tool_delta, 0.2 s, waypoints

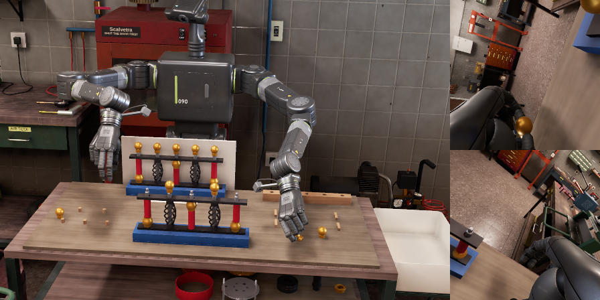R -322 679 1587, 0 100 -6, -13 -6 -99, 56, tips 15 11 125, 24 82 126, 6 82 126, -10 40 66, -22 39 59. L 231 820 1459, 43 86 -26, 36 9 93, 11, tips 18 -28 106, 18 -64 108, 6 -45 63, -10 -43 56, -22 -42 51. Base. Camera 1755, 1 35 94, 100 -3 0

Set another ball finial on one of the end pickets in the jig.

R500500500500500500500t500500500i500500500m500500500r500500499l501500500 L504505497500520491489t500497498i501507497m500500500r500500500l501500500 B500500500
